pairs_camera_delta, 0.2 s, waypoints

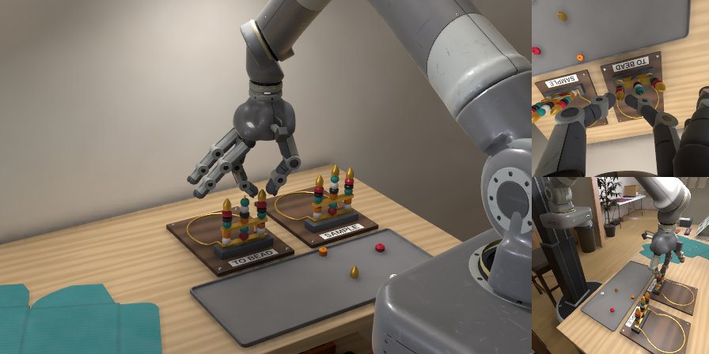R -7 15 1494, -3 90 42, -96 9 -26, 14, tips 0 -20 176, 30 125 157, 0 18 178, -30 124 157. Camera 782, 3 -91 -42

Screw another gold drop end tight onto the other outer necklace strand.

position x=+0 y=+0 z=+0 rotation rx=+0.8 ry=-25.3 rz=-12.0 grip=+1 thumb thumb_x=+0 thumb_y=+0 thumb_z=+0 index index_x=+0 index_y=+1 index_z=+0 middle middle_x=+0 middle_y=+0 middle_z=+0 ring ring_x=+0 ring_y=+0 ring_z=+0
